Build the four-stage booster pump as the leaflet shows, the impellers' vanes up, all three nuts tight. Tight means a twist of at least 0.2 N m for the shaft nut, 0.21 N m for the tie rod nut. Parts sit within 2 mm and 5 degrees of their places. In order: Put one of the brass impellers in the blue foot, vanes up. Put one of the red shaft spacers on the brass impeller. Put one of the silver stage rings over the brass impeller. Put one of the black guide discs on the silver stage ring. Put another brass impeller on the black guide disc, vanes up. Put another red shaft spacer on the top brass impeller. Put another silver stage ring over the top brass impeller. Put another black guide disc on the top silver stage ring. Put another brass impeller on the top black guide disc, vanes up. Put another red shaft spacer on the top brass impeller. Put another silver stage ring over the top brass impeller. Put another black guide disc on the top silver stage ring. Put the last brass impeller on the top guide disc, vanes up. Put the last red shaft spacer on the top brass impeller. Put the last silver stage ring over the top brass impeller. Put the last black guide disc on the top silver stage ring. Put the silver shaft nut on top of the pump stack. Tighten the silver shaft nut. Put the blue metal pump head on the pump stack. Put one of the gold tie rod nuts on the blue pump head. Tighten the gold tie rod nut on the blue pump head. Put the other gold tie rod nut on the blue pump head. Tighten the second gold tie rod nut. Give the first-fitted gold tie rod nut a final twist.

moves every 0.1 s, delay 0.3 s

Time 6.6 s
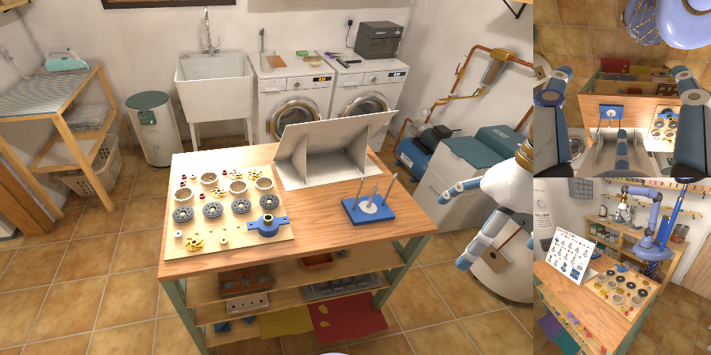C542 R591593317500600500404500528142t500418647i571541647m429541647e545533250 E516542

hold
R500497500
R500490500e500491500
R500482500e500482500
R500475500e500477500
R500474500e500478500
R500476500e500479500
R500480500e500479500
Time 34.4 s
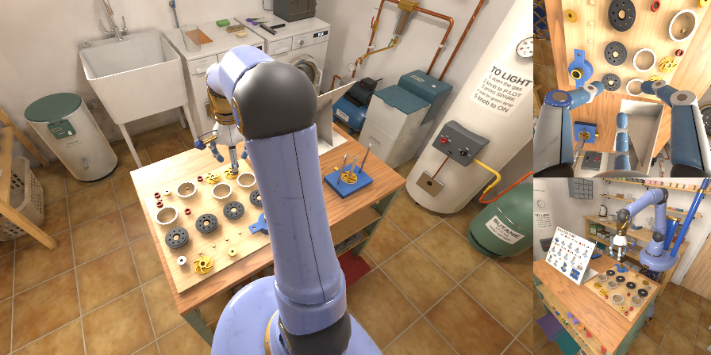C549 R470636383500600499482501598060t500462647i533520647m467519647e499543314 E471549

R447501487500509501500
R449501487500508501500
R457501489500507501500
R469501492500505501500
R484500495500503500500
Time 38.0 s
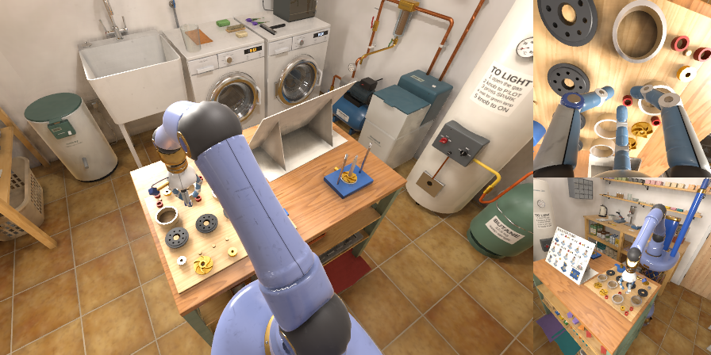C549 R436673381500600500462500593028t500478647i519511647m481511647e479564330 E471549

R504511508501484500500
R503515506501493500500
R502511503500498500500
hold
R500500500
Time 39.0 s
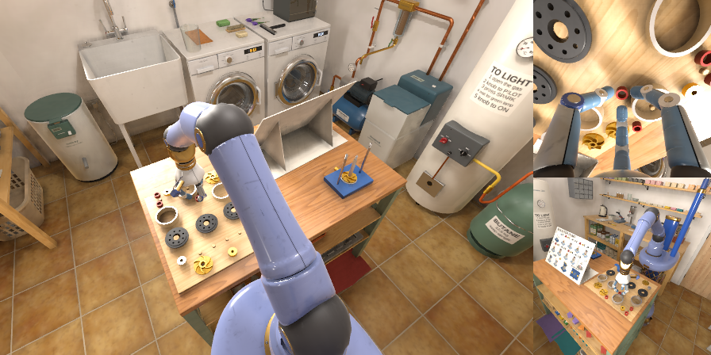C549 R439679387500600500429500571028t500478647i519511647m481511647e482569336 E471549

R500510501
hold
hold
R500500500
hold
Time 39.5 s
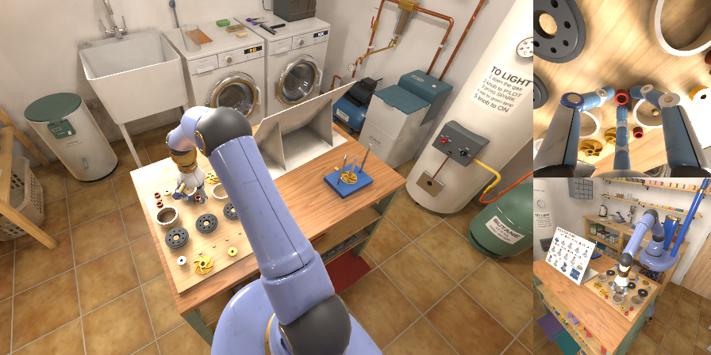C549 R439683388500600500429500571028t500478647i519511647m481511647e481572337 E471549

Rt500504500i497498500m503499500
Rt500506500i495497500m505498500
Rt500506500m505498500
Rt500506500i495497500m505497500
Rt500506500i495497500m505497500
Rt500503498i496498498m504497498
Rt500506496i492495495m508495495
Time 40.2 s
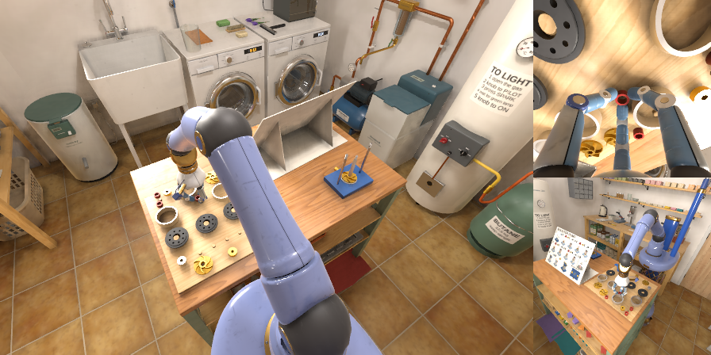C549 R439683388500600500429500571018t500484647i515509647m485509647e481572337 E471549

Rt500507495i491494494m509494494
Ri492495495m508495495
Rt500507497
R500499500
R500494500
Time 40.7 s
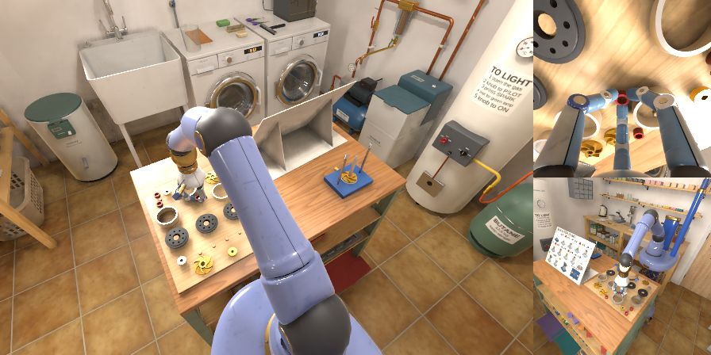C549 R439683388500600500429500571016t500485646i514508646m486508646e481572337 E471549

R501487500
R501478500
R504469499
R515462498
R528459496
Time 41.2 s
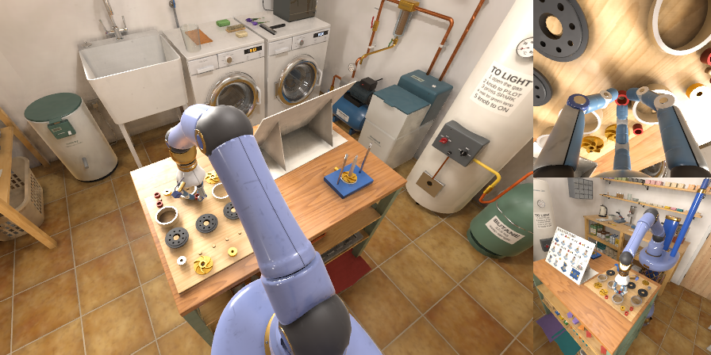C549 R440678388500600500429500571016t500485647i514508646m486508646e482569336 E471549

R539463495
R546469494
R550473495
R551474496
R552476499
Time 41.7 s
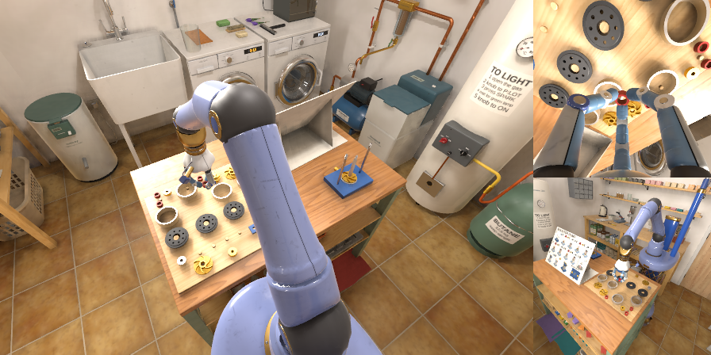C549 R455660386500600501429499571016t500485647i514508646m486508646e494554328 E471549

R553478502
R554481505500502500500
R555484508500504499500
R555486511499504499500
R554488513499504499500
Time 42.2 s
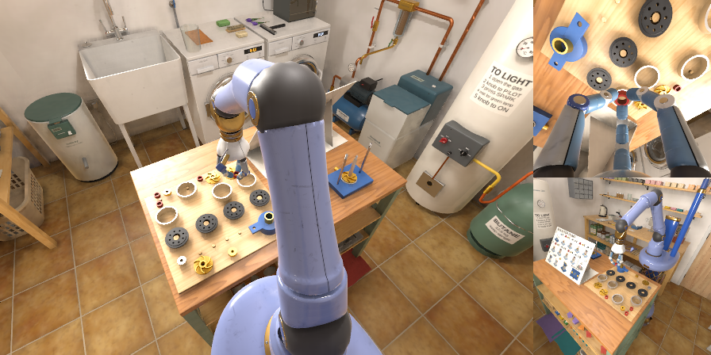C549 R482648386499600501430499572016t500485647i514508646m486508646e508544319 E471549

R554489513500504500500
R554489514500504500500
R555489514500504499500
R554490514500504499500
R554490514500504500500
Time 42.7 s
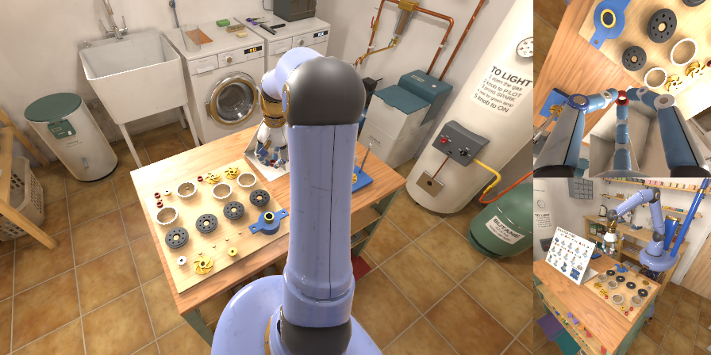C549 R511641392499600500436500577016t500485647i514508646m486508646e517543319 E471549

R554489514500504500500
R555489514500504499500
R554490513500504499500
R554489514501504500500
R554489514501504500500
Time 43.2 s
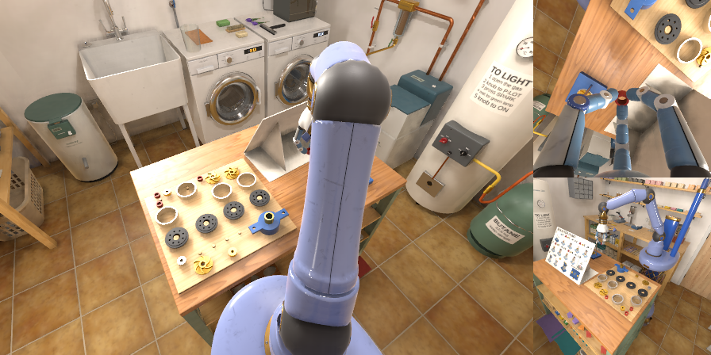C549 R539635399499600499441500581016t500485647i514508646m486508646e527547323 E471549

R554489514500504499500
R552490513500504499500
R543492511i493496497
R533494508501502500500
R517497504
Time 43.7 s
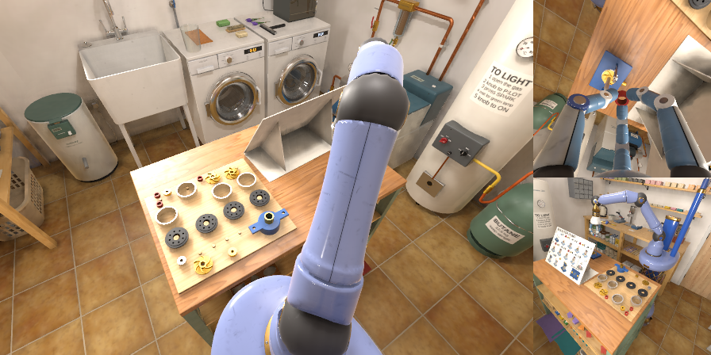C549 R567630406499600499447500585016t500485647i514508646m486508646e539556331 E471549

R506499501
hold
hold
R500511502500501499500
R501522503
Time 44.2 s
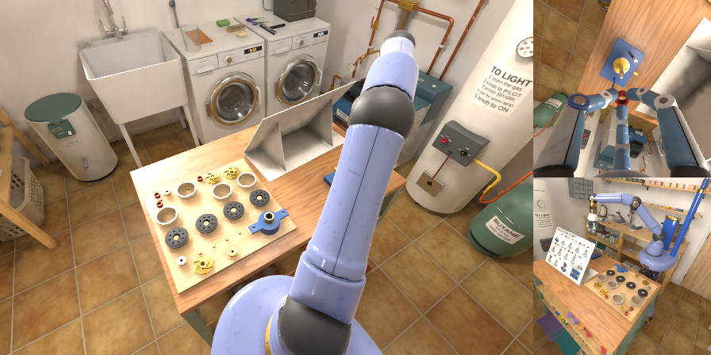C549 R576628408499600500449500586016t500485647i514508646m486508646e543561334 E471549

R502531503500500499500
R502533501500500499500
R500533500
R499531500
R500524500
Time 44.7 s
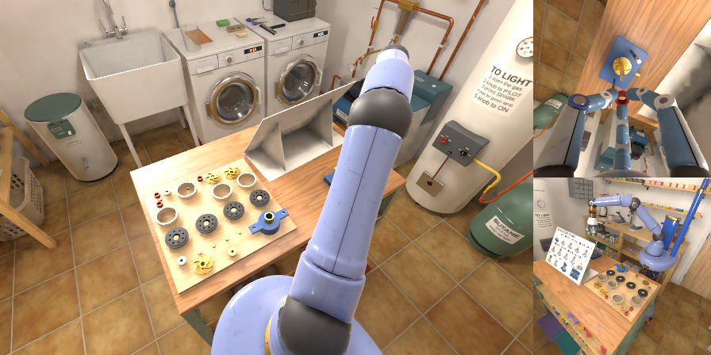C549 R577638409501600500449501586016t500485647i514508646m486508646e543563336 E471549

R500517500
R500514500
R500513500
R500508500
hold
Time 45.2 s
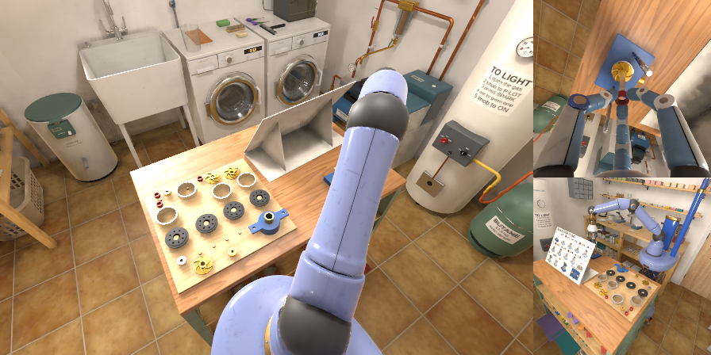C549 R577651409501600500450501586016t500485647i514508646m486508646e544566338 E471549

hold
R499503500
R499507499500500501500
R499508499
R500509499
R500514500
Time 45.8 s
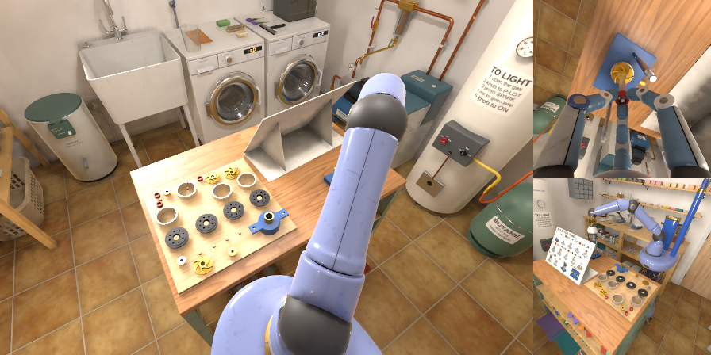C549 R576655409501600500450501586016t500485647i514508646m486508646e545567339 E471549

R500521500
R500526500
R500528500
R500528500
R500525500
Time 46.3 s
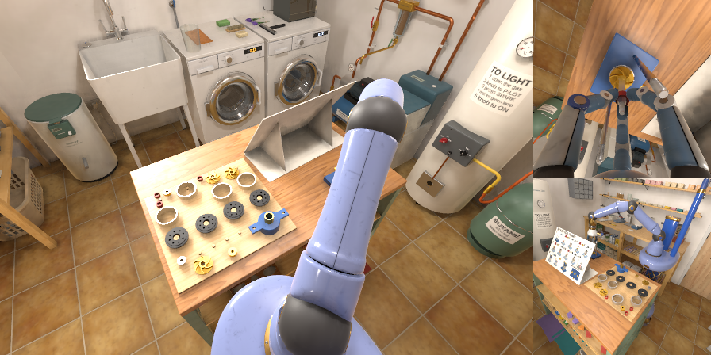C549 R576663409500600500449500586016t500485646i514508646m486509646e546570340 E471549

R500518499
R500511500
R500505500
hold
hold
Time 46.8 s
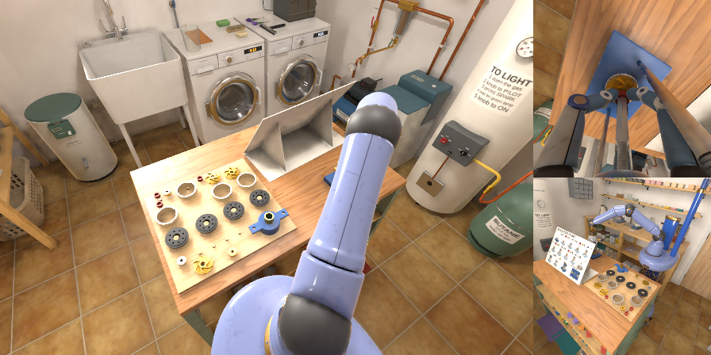C549 R576675409500600500449500586016t500485646i514508646m486509646e547575343 E471549

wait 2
Rt500505498i494498498m507496497
Rt500502499i498499499m502499499
Rt500499500i501500500m499500500
Rt500499500i501500500m499500500
Rt500498500i502501500m499501500
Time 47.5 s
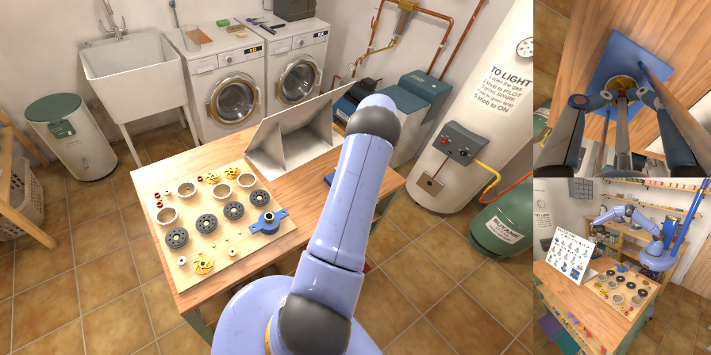C549 R576676409500600500449500586016t500485647i514508646m486509646e547575343 E471549

Rt500498500i502501500m498501500
Rt500497500i503502500m497502500
Rt500497500i502501500m498501500
hold
hold
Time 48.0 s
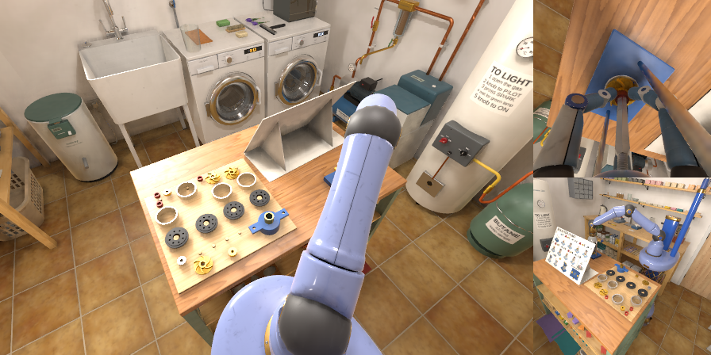C549 R576676409500600500449500586022t500482647i516510647m483510647e547575343 E471549

R500498500t500499500
R500487500
R500473500
R500459499
R500449499
R500445500
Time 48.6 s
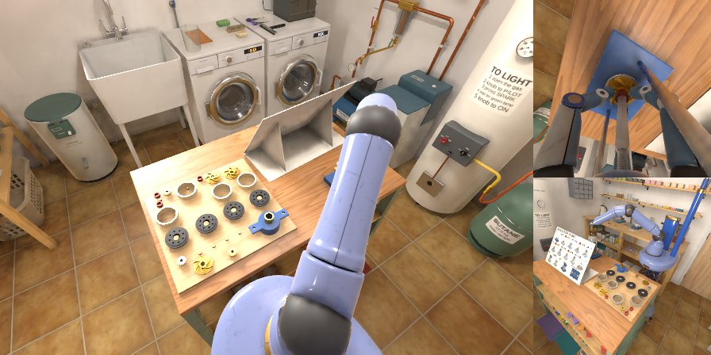C549 R576674409500600500449500586026t500479647i518510647m482511647e546574343 E471549

R499445500
R496446499
R491449497
R476460494
R461472491499499500500
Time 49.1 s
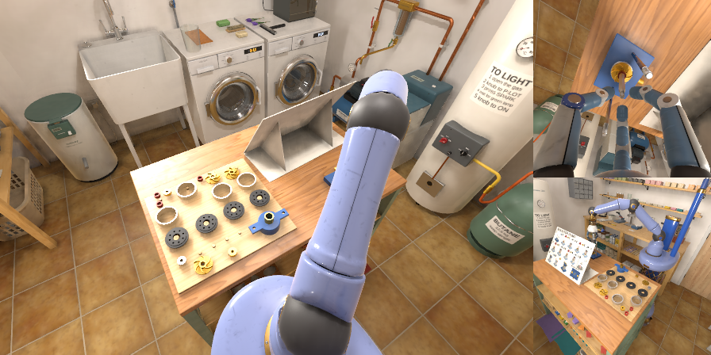C549 R576646409500600500450500586026t500479647i518510647m482511647e543563336 E471549

R451481489
R449486488
R448488489
R447488490
R447488492
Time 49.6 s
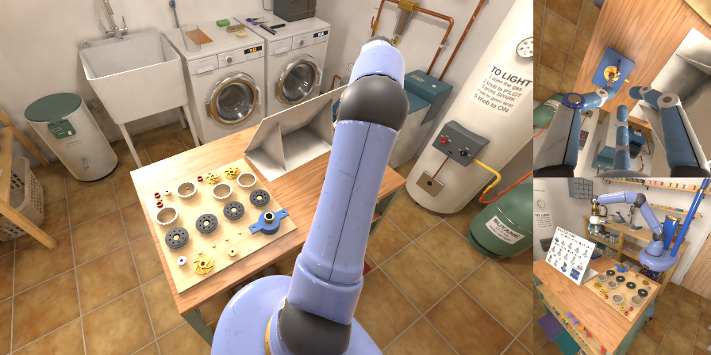C549 R562630406501600500449500586026t500479647i518510647m482511647e536553330 E471549

R447488494
R447489497499496501500
R446488499499492501500
R447488502500489501500
R447488505500488500500
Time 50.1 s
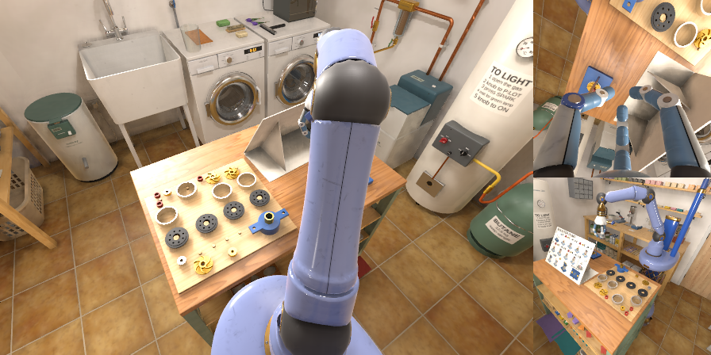C549 R531623401501600500449500586026t500479647i518510647m482511647e522545321 E471549

R447489507500487500500
R447489509500487501500
R448489509500487501500
R451489509500488501500
R459491508500490501500
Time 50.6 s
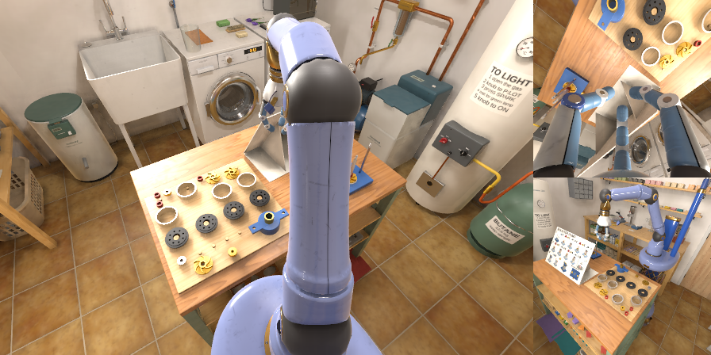C549 R503617403501600500432501573026t500479647i518510647m482511647e513547324 E471549

R470494506500493501500
R484497503
R494499500500499500500
R500499500
hold
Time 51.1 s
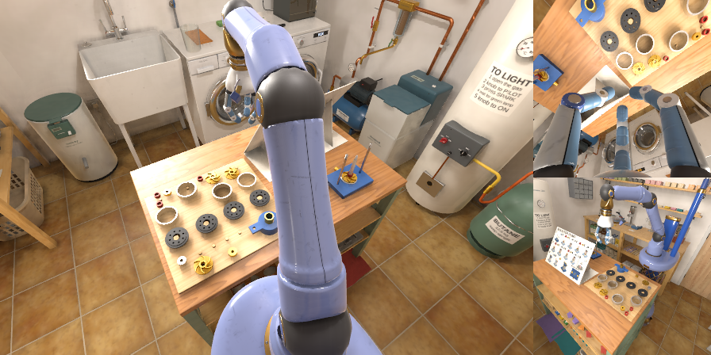C549 R482612407500600499420500560026t500479647i518510647m482511647e506552330 E471549

hold
R500514500t500498500i502501500m498501500
R500530500t500492500i507504500m493504500
R500545501t500487500i512507500m489506500
R500553501t500484500i515509500m486508500
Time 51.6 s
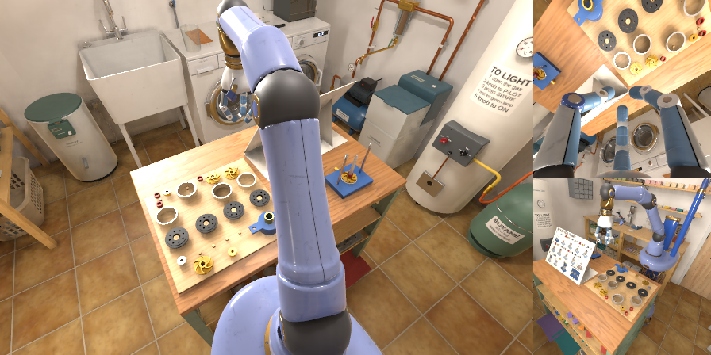C549 R482612408500600500420500560026t500479647i518510647m482511647e506553330 E471549

R500557500t500483500i516509500m484509500
R501557500501500500500t500487500i512507500m487507500
R501555500
R500552500
R499546501
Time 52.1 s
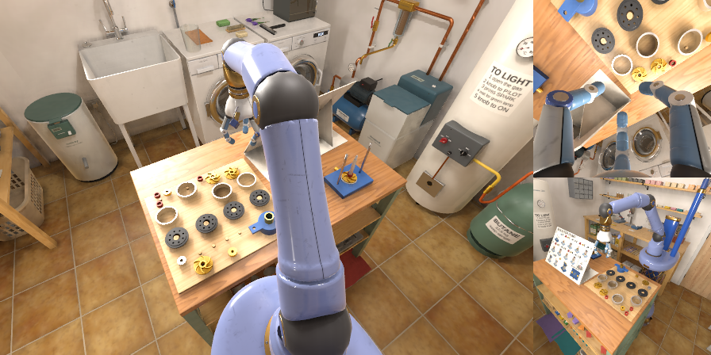C549 R482638407500600499420501560067t500458647i536521647m465521647e506556333 E471549

R500540500
R500538500
R500537500
R500534500
R500528500
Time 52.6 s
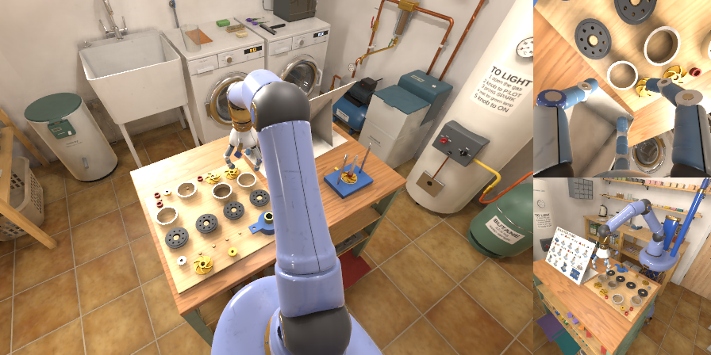C549 R482663408500600500420500560077t500453647i540523647m459523647e504563340 E471549

R500516500
hold
hold
R501499500
hold
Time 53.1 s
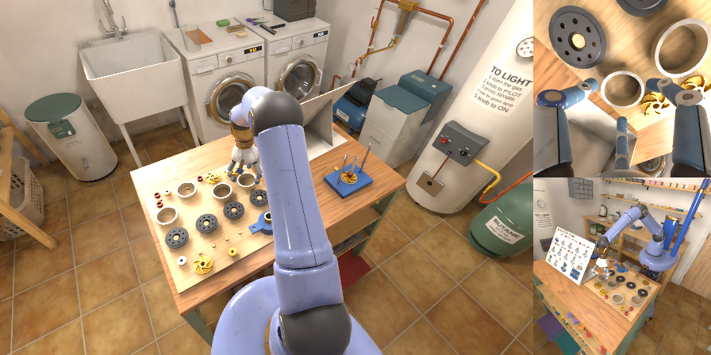C549 R482677408500600500420500560077t500453647i540523647m459523647e503569344 E471549

hold
R499505499
R499511498
R499513499
R500510500
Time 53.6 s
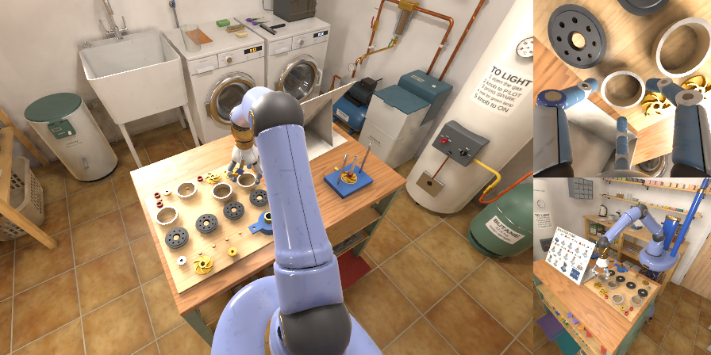C549 R482677408500600500420500560077t500453647i540523647m459523647e503569344 E471549

R500506500
hold
hold
hold
Rt500505500i496497500m504498500
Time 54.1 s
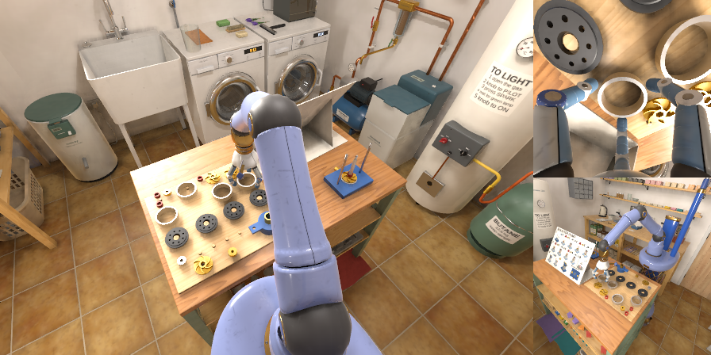C549 R482682407500600500420500560077t500453647i540523647m459523647e503571345 E471549

hold
Rt500505500i496497500m504498500
Rt500506500i495498500m504497500
Rt500500499i499500500m505497500
Rt500502499i499499499m501499499
R500497500t500505499i494496499m505497499
R500491500t500510499i489493498m509495498
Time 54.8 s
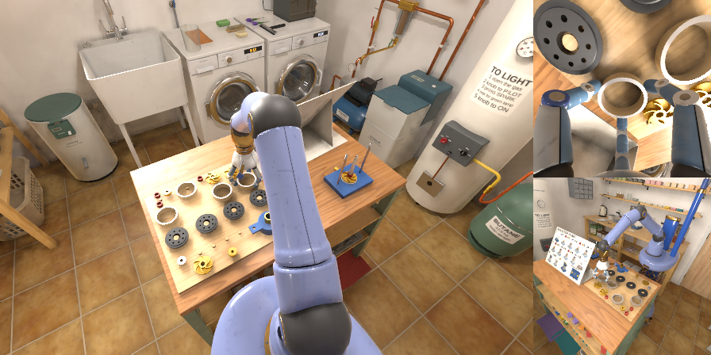C549 R482682407500600500420500560069t500457647i537522647m464521647e503571345 E471549

R500483500t500511498i487492497m512493497
R500475499
R500464499
R501453500
R501446500
R500444500
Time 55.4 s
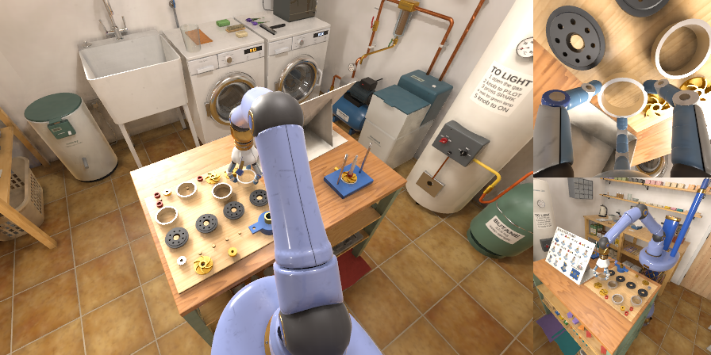C549 R482674407500600500420500560066t500459647i536521647m465520646e503566341 E471549

R500444499
R500444499
R504446496
R510449492
R520458483
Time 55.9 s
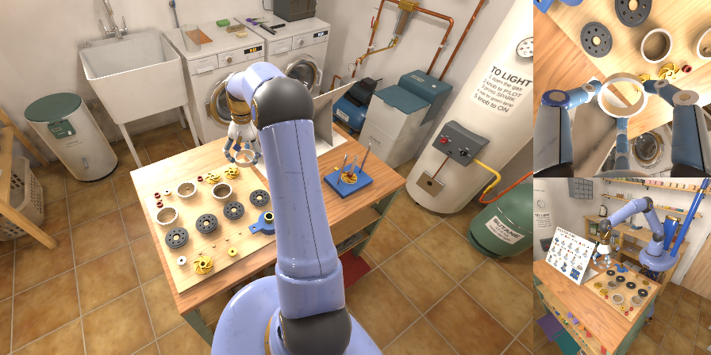C549 R482646407500600500420500560066t500459647i536521647m465520646e506555333 E471549

R531471475
R540484470
R545494471
R549499477499501500500
R553501487499504500500
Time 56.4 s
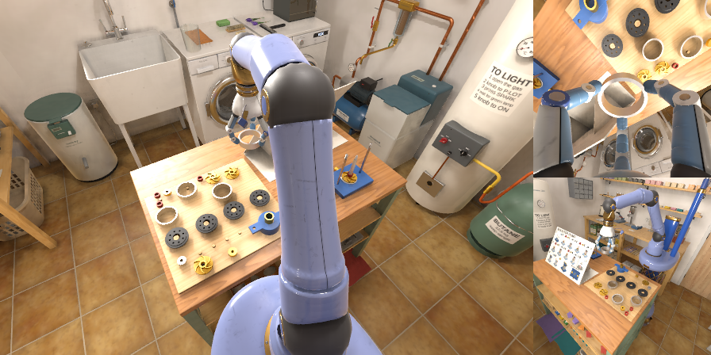C549 R492625399500600501420499560066t500459647i536521647m465520646e512544320 E471549

R555502498499507500500i489491497m512494497
R554503507499508499500
R554502513500509499500
R553502515500509499500
R553502515500509500500e521512517
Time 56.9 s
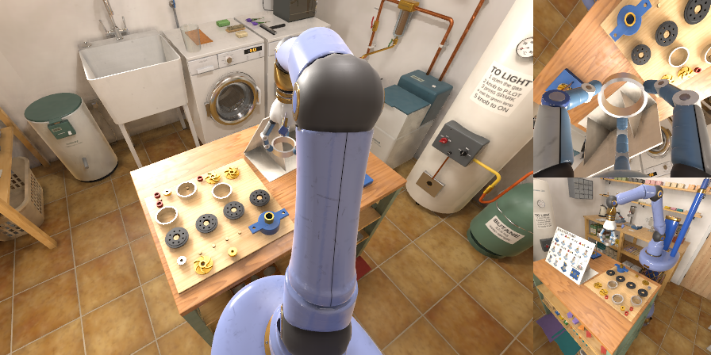C549 R518625392499600500424499565066t500459647i536521647m465521646e520540314 E471549

R552502515500508500500
R553502516501508499500
R553502516501508499500
R553502516500509500500
R553503515500509500500
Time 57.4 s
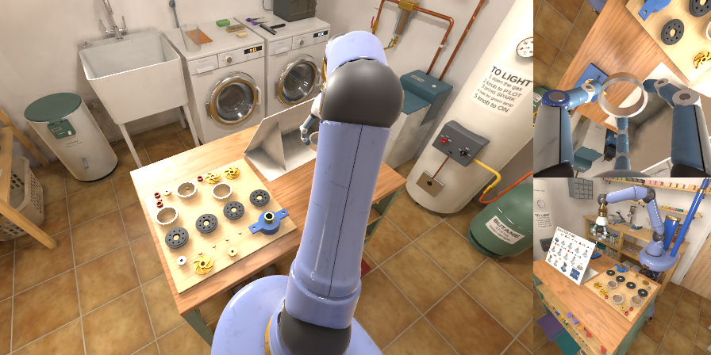C549 R546626399499600499435500576066t500459647i537520647m465521646e530547323 E471549

R546503513501508499500i488493497m510493498
R536501510501506499500
R523500506
R510500503
hold
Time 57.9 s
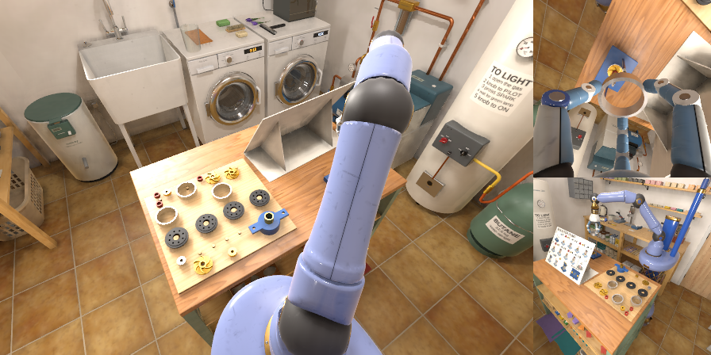C549 R572628407499600500447500585066t500459647i537521647m465521646e542559333 E471549

hold
R500499500500501500500
hold
hold
R501509502501500499500
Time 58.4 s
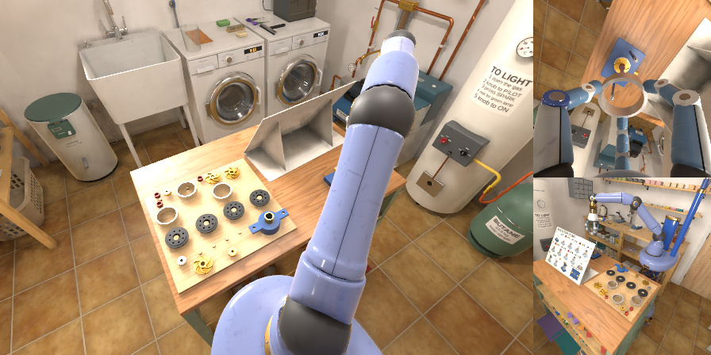C549 R576628408500600500449500586066t500459647i536521647m465521646e543561334 E471549

R502521504501501499500
R502529503
R501531502
R500531500
R500530500
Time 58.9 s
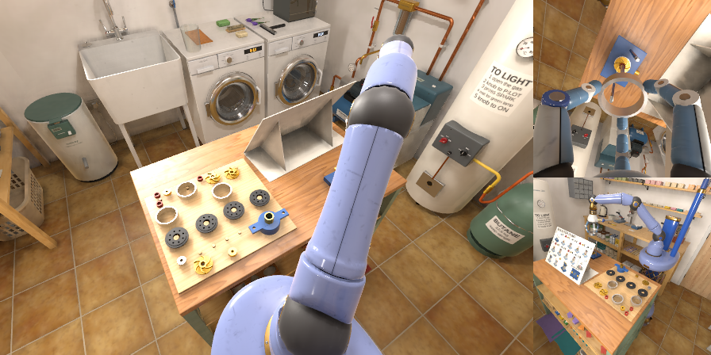C549 R577634409500600500450500587066t500459647i536521647m465521646e543562335 E471549

R500524500
R500517500
R500513500
R500512500
R500507500
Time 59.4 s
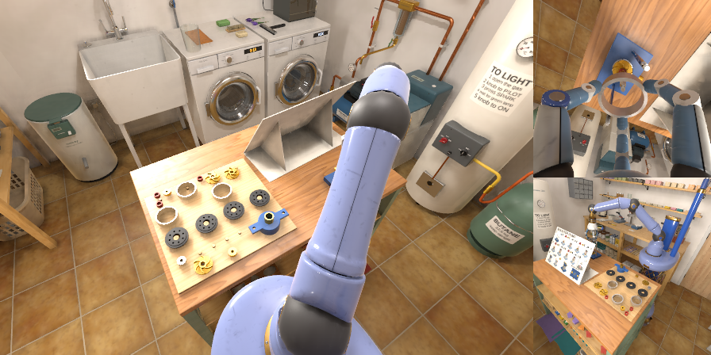C549 R577649409500600500450500587066t500459647i536521647m465521646e544565337 E471549

hold
hold
hold
hold
R499509499
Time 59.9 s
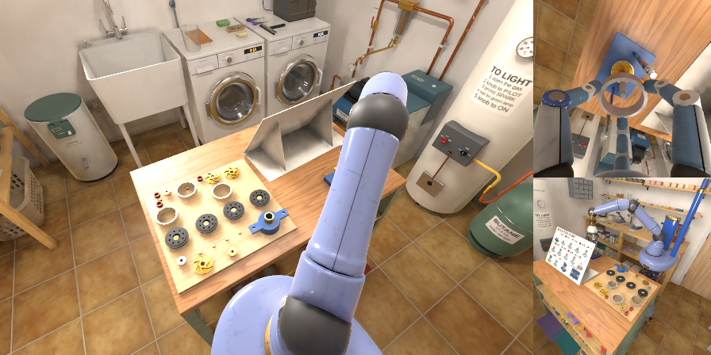C549 R577653409500600501450500587066t500459647i536521647m465521646e545566338 E471549

R499520499
R499528500
R499530500
R499530500
R500527500
R500520500
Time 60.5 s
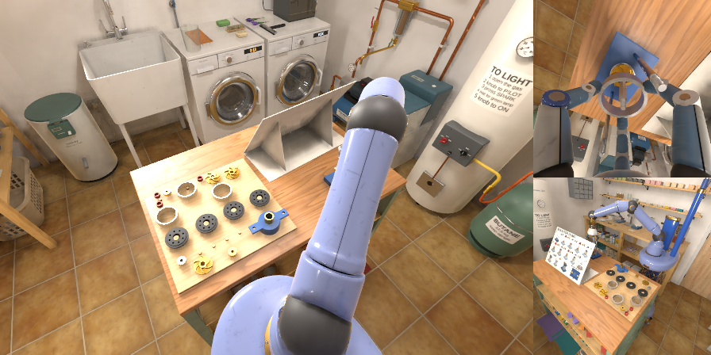C549 R577662409500600500450500587066t500459647i536521647m465521646e545570340 E471549

R500512499
R500508500
R500507500
R500508500
R500507500
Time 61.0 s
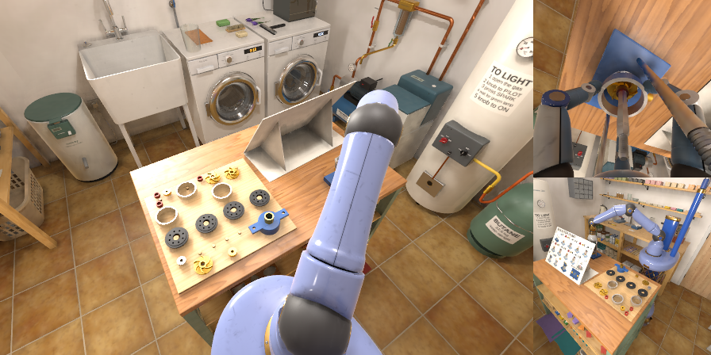C549 R577673409500600501450500587066t500459647i536521647m465521646e546574343 E471549

R500504500
hold
hold
hold
hold
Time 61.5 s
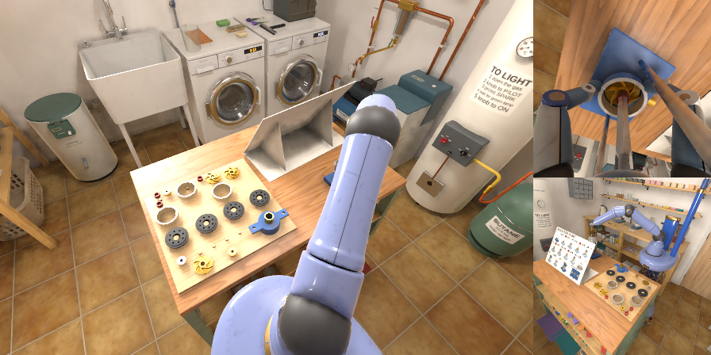C549 R577676409500600501450500587066t500459647i536521647m465521646e547575343 E471549

R500500500t500505499i494496499m506497499
Rt500499500i499500500m501500500
Ri501500500m499500500
Rt500499500i501501500m499501500
Rt500498500i502501500m498501500
Rt500496500i503502500m497502500
hold
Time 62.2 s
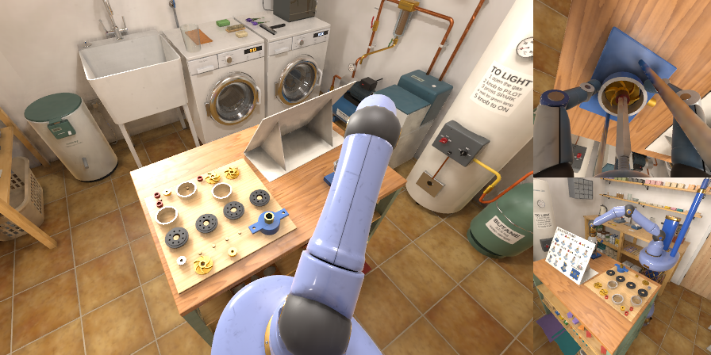C549 R577676409501600501450500587069t500458647i537521647m464521647e547575343 E471549

Ri501501500m498501500
R500493499
R500480499
R500465500
R500454500
